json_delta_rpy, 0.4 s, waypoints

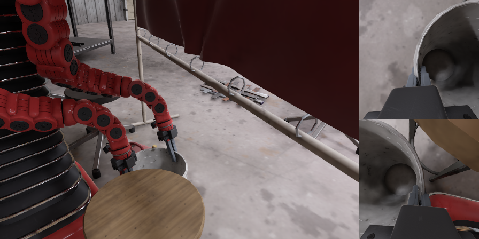R 294 278 333, 26 5 -96, 14 -99 -1, 4. L 259 505 334, 37 5 -93, 15 -99 1, 6. Camera 894 -14 978, -66 57 -48, 65 76 0

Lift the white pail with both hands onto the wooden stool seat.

{"right": {"position": {"x": 21.4, "y": 34.5, "z": 65.8}, "rotation": {"roll": -0.3, "pitch": -0.8, "yaw": 9.2}, "grip": 0.00}, "left": {"position": {"x": -7.6, "y": 25.7, "z": 65.2}, "rotation": {"roll": 0.4, "pitch": -0.5, "yaw": 7.5}, "grip": 0.00}}
